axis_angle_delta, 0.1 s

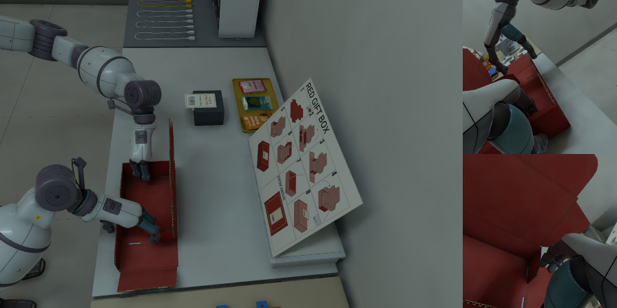R 654 -181 83, 6 -1 -100, 97 -23 6, 99, tips 21 -2 153, 30 118 155, 6 118 155. L 669 58 35, 0 0 -100, 1 100 0, 7, tips 22 -49 149, 29 -75 153, 6 -76 152. Base. Camera 800 -627 953, 14 62 -77, 99 -13 8

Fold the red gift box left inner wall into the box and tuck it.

right position: 0.0 0.1 1.9; rotation: 0.03 0.75 0.66 1.2; gripper: 9.3; thumb: 0.0 0.5 0.0; index: 0.0 -0.3 0.0; middle: 0.0 -0.4 0.0
left position: 0.1 0.2 -0.7; rotation: 0.92 0.34 -0.16 0.4; gripper: 0.0; thumb: 0.0 -1.4 -0.5; index: 0.0 1.7 -0.6; middle: 0.0 0.8 -0.3
base: 0.0 0.0 0.0
